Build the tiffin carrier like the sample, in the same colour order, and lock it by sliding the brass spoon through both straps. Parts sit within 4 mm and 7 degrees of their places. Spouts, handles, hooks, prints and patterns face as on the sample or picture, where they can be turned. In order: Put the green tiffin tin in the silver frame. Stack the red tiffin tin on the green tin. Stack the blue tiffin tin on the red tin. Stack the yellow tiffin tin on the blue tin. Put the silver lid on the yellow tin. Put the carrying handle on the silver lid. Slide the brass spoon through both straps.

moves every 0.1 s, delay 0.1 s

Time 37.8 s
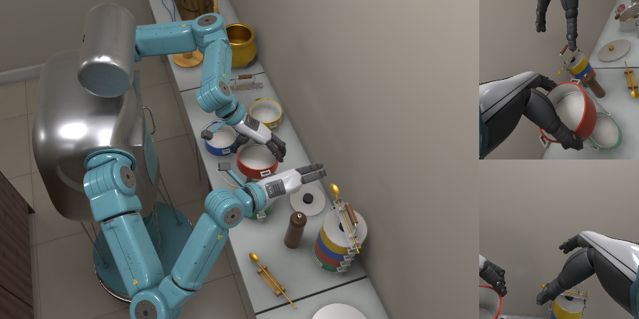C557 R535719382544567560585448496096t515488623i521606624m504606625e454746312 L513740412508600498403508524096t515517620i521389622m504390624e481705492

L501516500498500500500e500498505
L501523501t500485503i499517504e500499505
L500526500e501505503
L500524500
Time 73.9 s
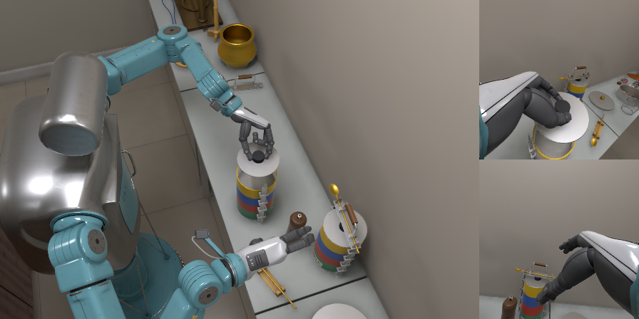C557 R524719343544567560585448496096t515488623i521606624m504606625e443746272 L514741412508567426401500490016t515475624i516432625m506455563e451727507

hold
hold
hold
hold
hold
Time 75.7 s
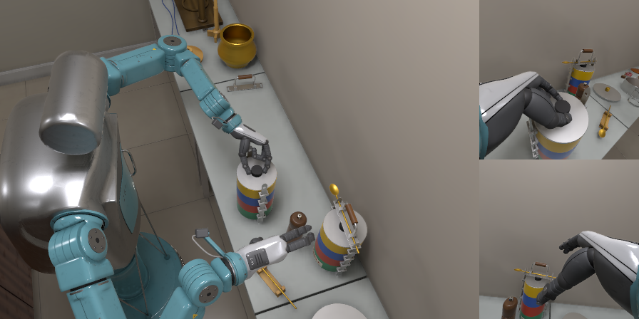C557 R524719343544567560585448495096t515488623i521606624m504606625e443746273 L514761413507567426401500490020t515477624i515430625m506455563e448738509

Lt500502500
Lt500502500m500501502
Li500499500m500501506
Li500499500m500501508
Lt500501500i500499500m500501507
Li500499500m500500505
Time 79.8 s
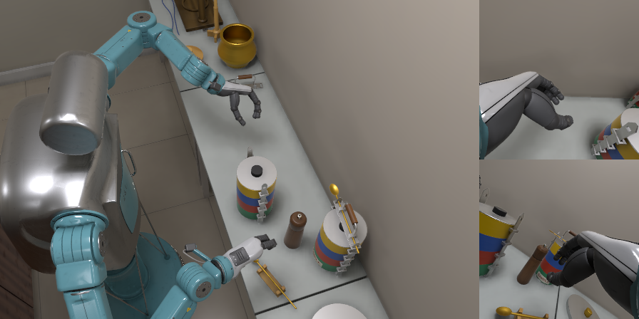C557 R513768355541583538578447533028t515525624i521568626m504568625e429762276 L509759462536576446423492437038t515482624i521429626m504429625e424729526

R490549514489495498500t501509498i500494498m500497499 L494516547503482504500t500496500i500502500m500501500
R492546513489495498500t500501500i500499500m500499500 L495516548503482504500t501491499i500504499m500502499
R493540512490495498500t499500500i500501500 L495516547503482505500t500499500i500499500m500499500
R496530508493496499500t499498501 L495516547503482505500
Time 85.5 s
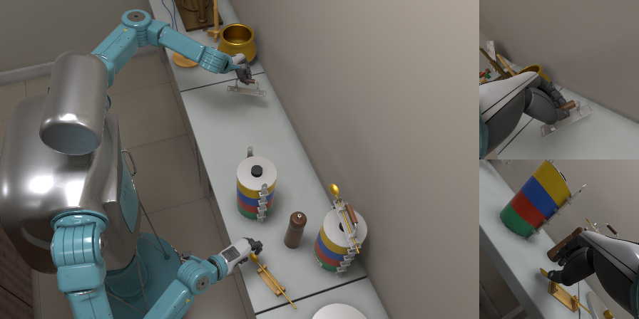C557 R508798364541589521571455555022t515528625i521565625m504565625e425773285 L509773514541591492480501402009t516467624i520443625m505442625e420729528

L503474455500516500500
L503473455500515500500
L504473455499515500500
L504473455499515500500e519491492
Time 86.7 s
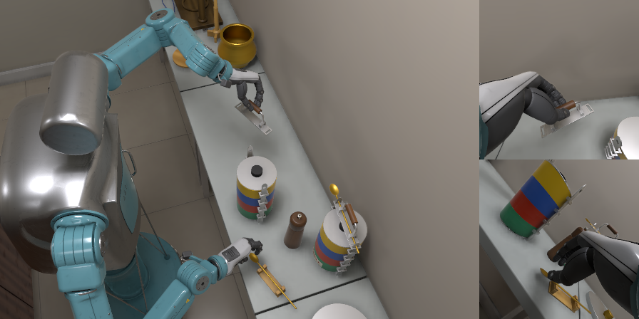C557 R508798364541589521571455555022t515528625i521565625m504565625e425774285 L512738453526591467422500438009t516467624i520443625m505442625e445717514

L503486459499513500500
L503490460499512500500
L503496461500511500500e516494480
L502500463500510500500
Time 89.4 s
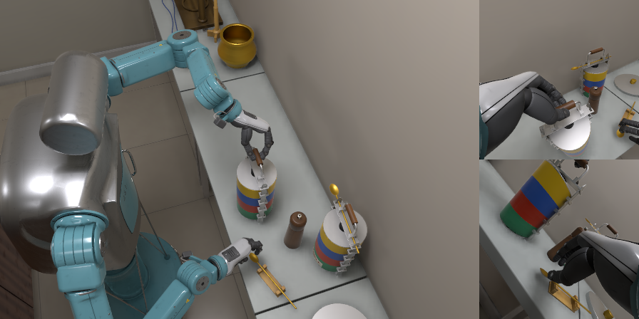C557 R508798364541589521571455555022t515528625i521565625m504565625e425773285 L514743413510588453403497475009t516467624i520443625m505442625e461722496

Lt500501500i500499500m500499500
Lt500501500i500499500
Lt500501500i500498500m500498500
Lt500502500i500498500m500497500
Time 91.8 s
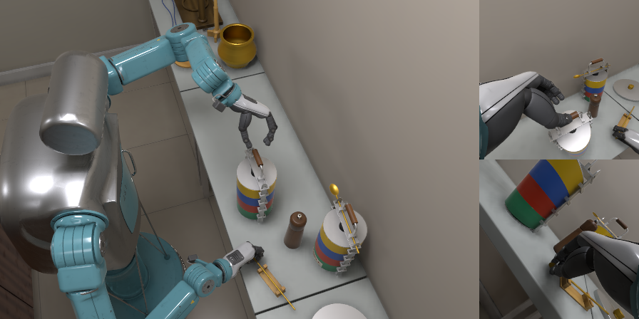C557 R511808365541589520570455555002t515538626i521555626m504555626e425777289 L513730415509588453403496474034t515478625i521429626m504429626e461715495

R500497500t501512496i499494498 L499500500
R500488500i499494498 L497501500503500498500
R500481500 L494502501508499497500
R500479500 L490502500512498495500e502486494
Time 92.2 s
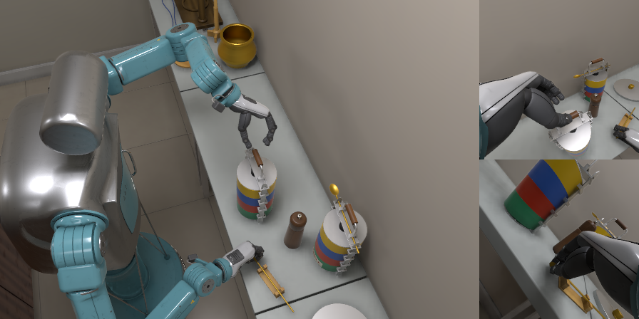C557 R511806365541589520570455555000t515540625i521555626m504554626e425777288 L513730415510589455403498474034t515478625i521429626m504429626e461715495

R500482500498498499500 L487503500515498494500e502483493
R500487500494495497500 L485504501517498493500
R500490500490492495500 L485505502518498493500
R501490499488489494500 L486505501518498493500
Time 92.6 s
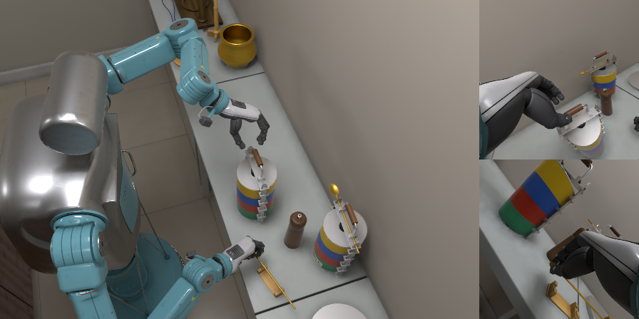C557 R511798365542589518567456559000t515540625i520555626m504554626e429773286 L508732416520595474405512473034t515478625i521429626m504429626e462709492

R502489499487488493500 L486506500517498493500e503478483
R503489498487488493500 L486508500517498493500e500469482
R503490498487488494500 L487509501518498493500e498466479
R503490497487488493500 L488510501518498493500e497465473
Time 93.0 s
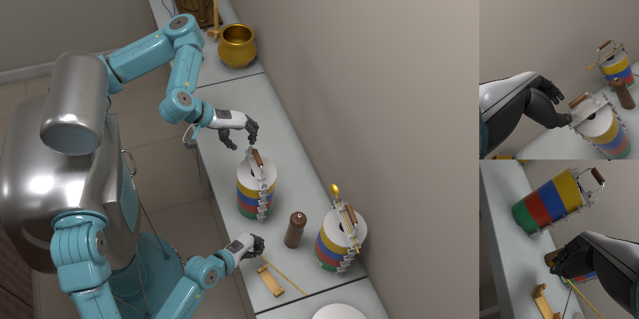C557 R512794364549587509552463577000t515540625i520555626m504554626e436766281 L502735418531595500408530475034t515478625i521429626m504429626e463699485

R504492497487488493500 L490513501517497493500e497468468
R505490496487488493500 L491512501517497493500e496470463
R505492496487488494500 L491514501518498494500e496476459
R505492496487488494500 L492515501518498494500e498485458
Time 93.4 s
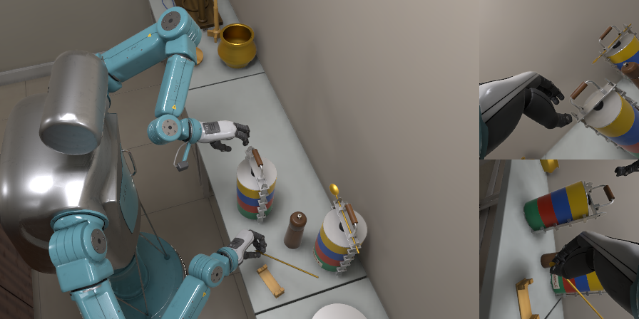C557 R514790362557582501533476591000t515540625i520555626m504554626e442757278 L498739419541587526413546482034t515478625i521429626m504429626e462685471

R506492495487488493500 L493515501517498493500
R505492495487488493500 L493514501516498493500
R505493495487489494500 L493513500514498494500e499501462
R506493495487489494500 L495510500511498496500e494495465
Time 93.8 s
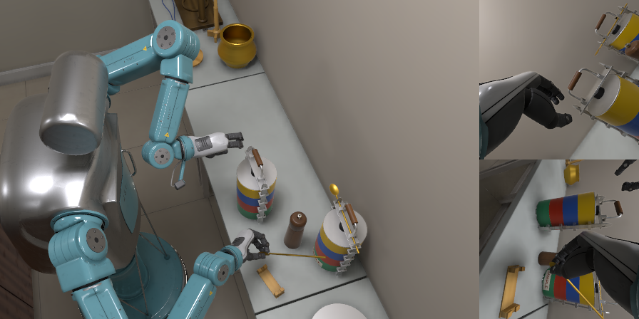C557 R517786360565576496515492599000t515540625i520555626m504554626e446751277 L495745421549573548419558493034t515478625i521429626m504429626e462683454

R506492495487488493500 L497506500507499498500e495496478
R506492495487488493500 L499502500503500499500
R505493495487488493500
R505493495486488493500
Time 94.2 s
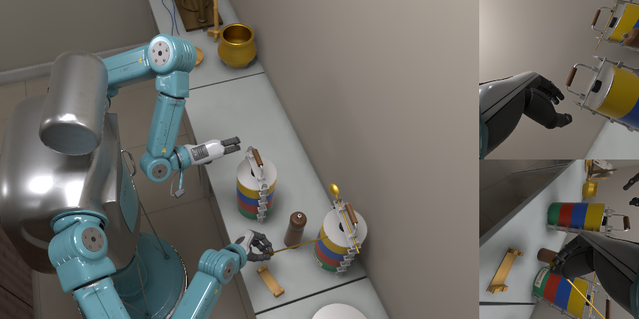C557 R520783358573569494497512599000t515540625i520555626m504554626e450746276 L494748421551564557422563499034t515478625i521429626m504429626e460682444

R505493495487488493500t500511496 L500500500
R505492495487488493500
R505492495487489493500
R505492494486489494500
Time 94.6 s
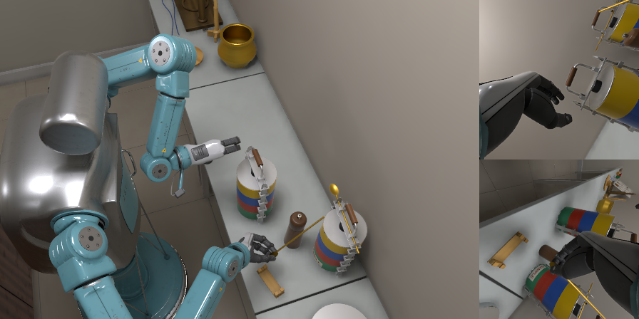C557 R522779355580559495482532593000t515540625i520555626m504554626e452743276 L494748421551565557422563499034t515478625i521429626m504429626e460682444

R505492494487488494500
R505492495487488493500
R505492495487489493500
R505491495487489493500
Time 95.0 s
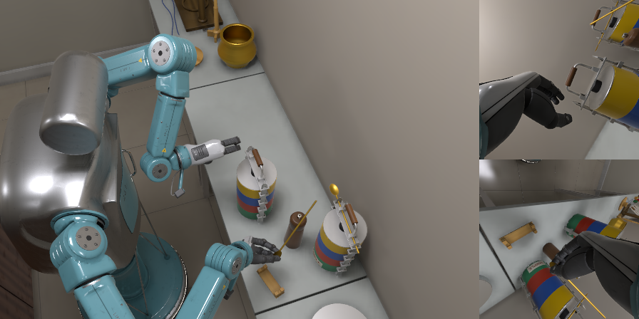C557 R524775353586551499471552580000t515540625i520555626m504554626e454740277 L494748421551565557422563499034t515478625i521429626m504429626e460682444

R504491494487488493500
R504492494487488493500
R504492494486488493500
R505491495486489493500
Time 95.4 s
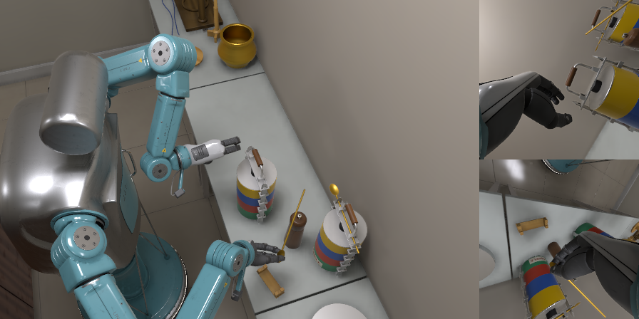C557 R526771351591542505464570562000t515540625i520555626m504554626e455738277 L494748421551565557422563499034t515478625i521429626m504429626e460682444

R504491495487489494500
R504491495487488494500
R504491494487488493500
R504490494487488493500
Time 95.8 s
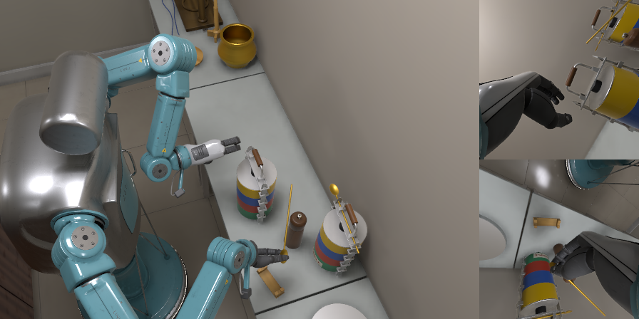C557 R528767349593535514463584540000t515540625i520555626m504554626e456736277 L494748421551565557422563499034t515478625i521429626m504429626e460682444

R504490495487489493500
R504490495487489493500
R504491496487488493500
R504490496487489494500
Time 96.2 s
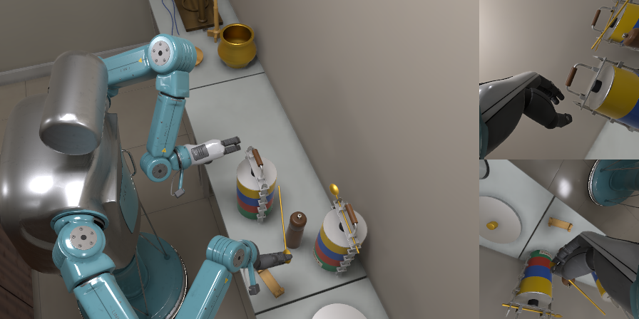C557 R530763347593529524467593515000t515540625i520555626m504555626e456733276 L494748421551565557422563499034t515478625i521429626m504429626e460682444

R504491498489490495500
R503494500492492495500
R501497501495495497500
hold
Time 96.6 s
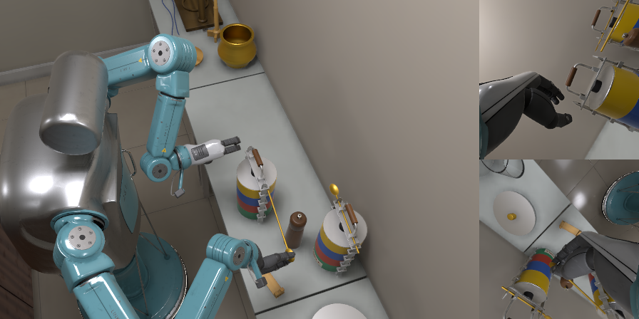C557 R532759346591526533474596495000t515540625i520555625m504555626e456732276 L494748421551565557422563499034t515478625i521429626m504429626e460682444

hold
hold
R498499503499501499500
R497498506
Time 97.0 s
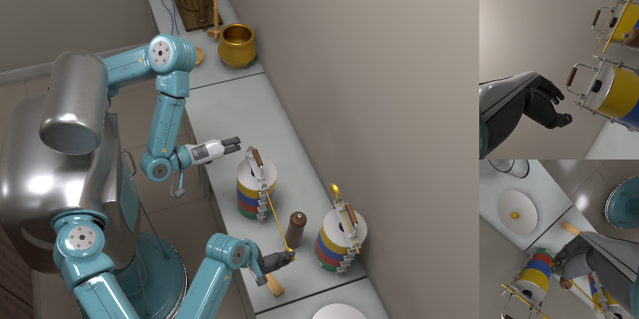C557 R531759347590526534475597493000t514540625i520555625m504555626e457732276 L494748421551565557422563499034t515478625i521429626m504429626e460682444

R497498508
R497498508499501500500
R497499508
R498500507
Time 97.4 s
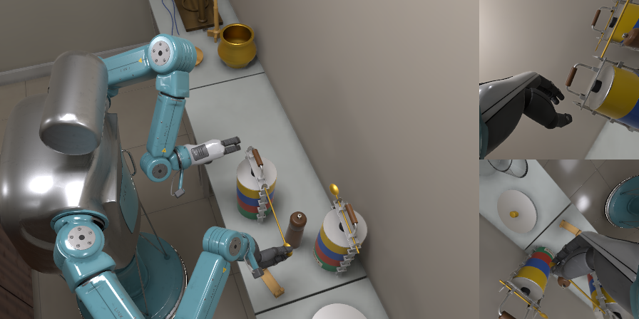C557 R530758350591526533476597491000t514540625i520555625m504555626e459732278 L494748421551565557422563499034t515478625i521429626m504429626e460682444

R499500504
hold
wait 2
R499501505501499500500
R497501511
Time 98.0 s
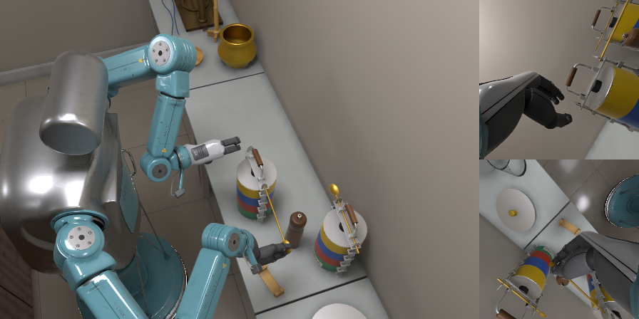C557 R530758352591526533476597491000t514540625i520555625m504555626e460733280 L494748421551565557422563499034t515478625i521429626m504429626e460682444

R494500518
R493500523
R492500527
R492499528
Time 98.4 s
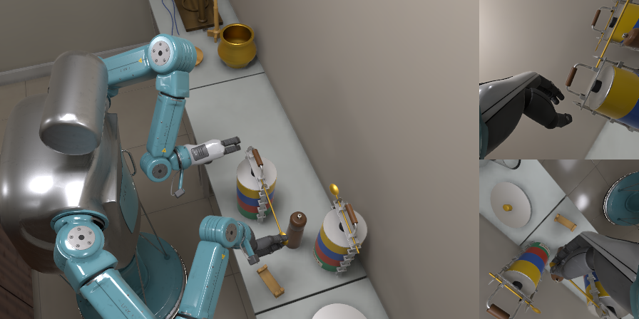C557 R528758359591526534476597492000t514540625i520555625m504555626e465735284 L494748421551565557422563499034t515478625i521429626m504429626e460682444

R492499527
R492500527
R492500527500499500500
R492500526
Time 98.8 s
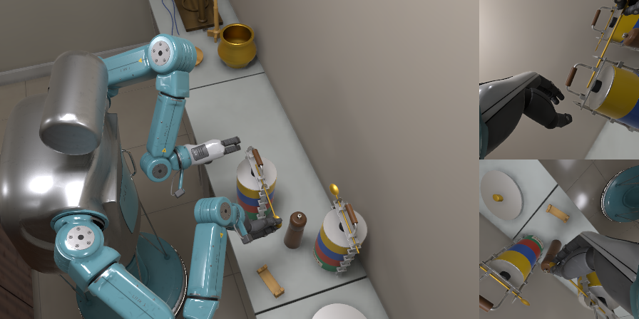C557 R524758371591525533476597492000t514540625i520555625m504555626e472737293 L494748421551565557422563499034t515478625i521429626m504429626e460682444

R493500521
R495500514
R498500507
hold
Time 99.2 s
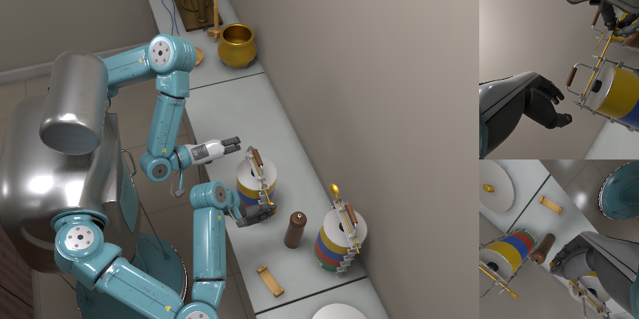C557 R521758380590526534476597491000t514540625i520555625m504555626e477738301 L494748421551565557422563499034t515478625i521429626m504429626e460682444

hold
hold
R500500501
R500500502
R499500505
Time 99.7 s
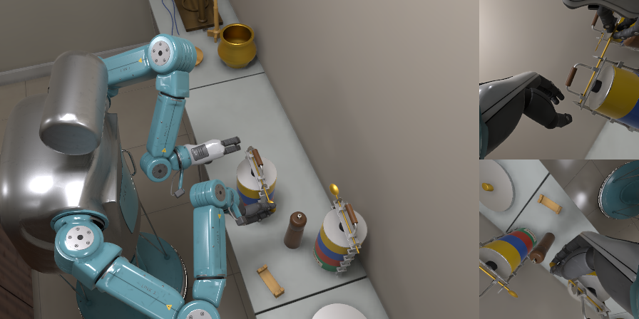C557 R521758381590526534476597491000t514540625i520555625m504555626e478739302 L494748421551565557422563499034t515478625i521429626m504429626e460682444

R498499507
hold
R499500502
hold
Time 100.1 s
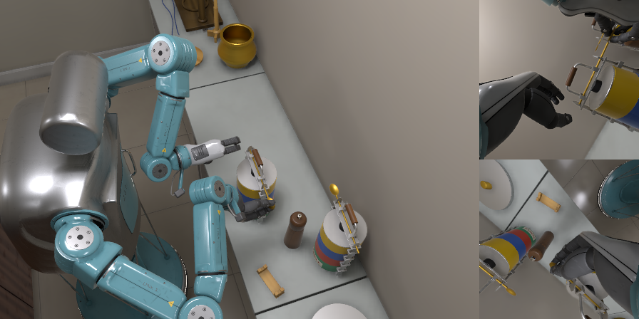C557 R521758383590526534476597491000t514540625i520555625m504555626e479739304 L494748421551565557422563499034t515478625i521429626m504429626e460682444

hold
R499500504501500501500
R498501508
R497500509
R497500509
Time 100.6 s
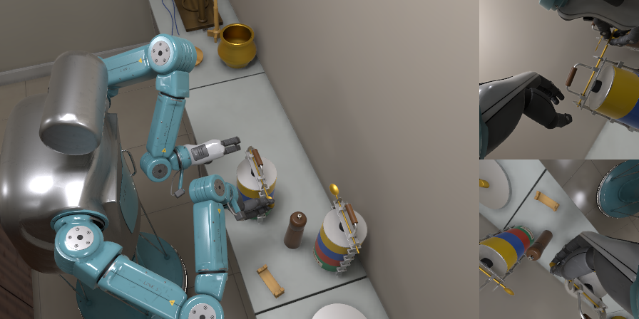C557 R520758384590526534475597492000t514540625i520555625m504555626e480739306 L494748421551565557422563499034t515478625i521429626m504429626e460682444

hold
hold
hold
Rt500505499i500497499m500497499
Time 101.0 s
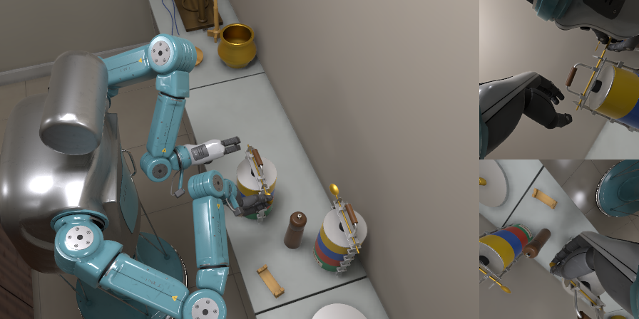C557 R520758387590526534475597492000t514540625i520555625m504555626e481739308 L494748421551565557422563499034t515478625i521429626m504429626e460682444

Rt500501500i500499500m500499500
Rt500499500i500501500m500501500
Rt500499500i500502500m500502500
Rt500498500i500503500m500503500
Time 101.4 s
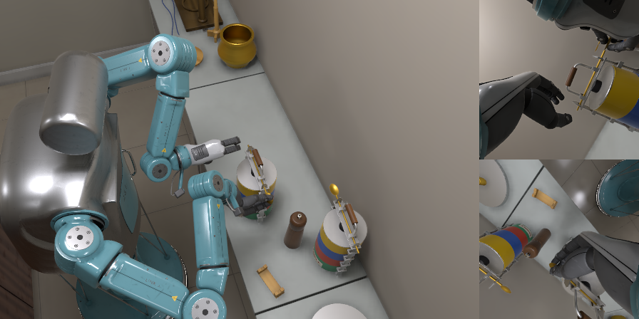C557 R520758387590526534475597492002t514538625i521555626m504555627e481739308 L494748421551565557422563499034t515478625i521429626m504429626e460682444

Rt500498500i500503500m500503500
Rt500493499i500507500m500506499
Rt501494499i500505500
hold
